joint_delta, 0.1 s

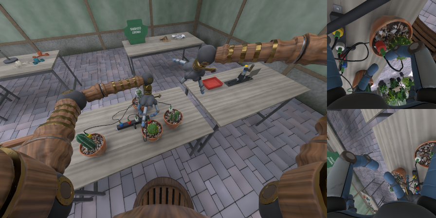R joints 47 108 -97 117 67 -60 -53, 770 -146 439, 59 9 -80, -59 73 -36, 25, tips 0 -22 163, 146 0 157, 0 22 163, -146 0 157. L joints 35 75 -95 90 95 -100 144, 601 136 198, -42 3 -91, -7 -100 0, 31, tips 0 25 163, 146 0 157, 0 -25 163, -146 0 157. Torso joints 447. Base. Camera 115 2 887, 63 2 -78, 3 -100 0

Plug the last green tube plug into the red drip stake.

R500500500500500500500501t500500500i501500500m500501500r500500500 L500541500517538505490500t500500501i500500500m500500500r500500500 B500500500
